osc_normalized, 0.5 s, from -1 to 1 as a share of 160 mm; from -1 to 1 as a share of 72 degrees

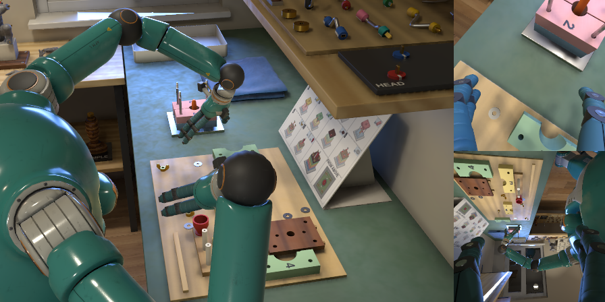R 302 -243 332, 8 76 -64, -100 10 -1, 126, tips 0 -75 146, 12 74 147, -12 74 147. L 546 402 80, -16 46 -87, 95 31 0, 126, tips 0 80 142, 12 -79 144, -12 -79 144. Base. Camera 27 -945 877, 34 78 -52, 91 -40 0

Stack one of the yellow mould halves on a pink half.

[0.000, 0.000, 0.000, 0.000, 0.000, 0.000, -1.00, 0.000, 0.000, 0.000, 0.000, 0.000, 0.000, 0.000, 0.000, 0.000, -0.123, -0.708, 0.009, 0.002, -0.002, 0.348, -1.00, 0.000, 0.000, 0.000, 0.000, 0.000, 0.000, 0.000, 0.000, 0.000, 0.000, 0.000, 0.000]
